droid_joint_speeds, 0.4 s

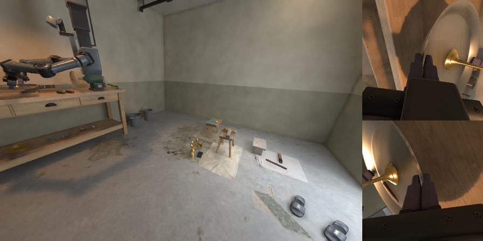R joints 93 50 -106 61 -53 44 -61, 633 -338 996, 18 64 -75, -4 -76 -65, 6. L joints 66 17 -63 72 -54 -13 131, 645 -64 990, 34 -63 -69, -5 -75 66, 7. Torso joints 429. Base. Camera 220 1884 1156, -62 -69 -36, -75 66 3

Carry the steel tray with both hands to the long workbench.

[-0.05, -0.05, -0.02, -0.11, 0.02, 0.02, 0.02, 1.00, -0.02, -0.07, -0.04, -0.09, 0.07, 0.05, -0.13, 1.00, 0.000, -0.001, 0.001, 0.000]
